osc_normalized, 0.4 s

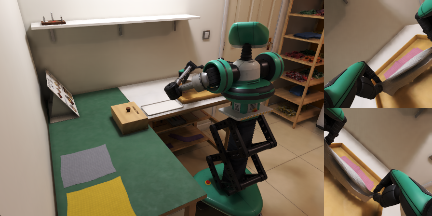R 577 -116 126, 20 0 -98, 97 13 20, 0, tips 12 35 125, 18 47 124, 7 45 63, -10 43 56, -22 42 51. L 583 94 134, 20 1 -98, -97 14 -19, 0, tips 12 -37 124, 17 -49 125, 7 -45 63, -10 -43 56, -22 -42 51. Base. Camera -938 1017 815, 80 -38 -47, -43 -90 0

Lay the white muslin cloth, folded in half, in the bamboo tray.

[-0.015, 0.000, -0.067, 0.001, -0.024, -0.010, 1.00, 0.000, 0.000, 0.000, 0.000, 0.000, 0.000, 0.000, 0.000, 0.000, 0.000, 0.000, 0.000, 0.000, 0.000, 0.000, -0.017, 0.001, -0.069, -0.005, -0.022, 0.000, 1.00, 0.000, 0.000, 0.000, 0.000, 0.000, 0.000, 0.000, 0.000, 0.000, 0.000, 0.000, 0.000, 0.000, 0.000, 0.000, 0.000, 0.000, 0.000]
